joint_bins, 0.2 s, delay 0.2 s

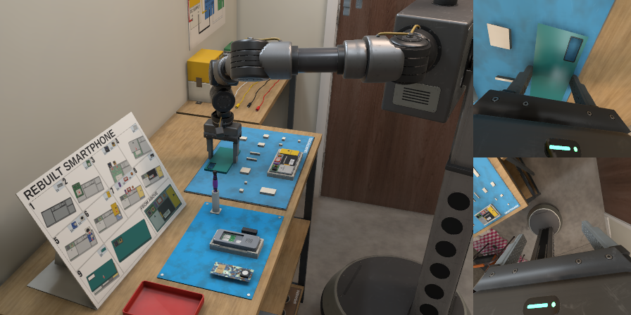R joints 169 17 -147 126 -31 49 -173, 376 -204 1234, 0 0 -100, 0 -100 0, 110. L joints 90 32 -118 80 -62 5 63, 574 312 840, 0 0 -100, 97 24 0, 73. Torso joints 757. Camera -197 1481 1644, 45 -74 -50, -85 -53 0

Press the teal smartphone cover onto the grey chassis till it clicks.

128 128 128 128 128 128 128 255 133 132 131 138 122 127 133 149 128
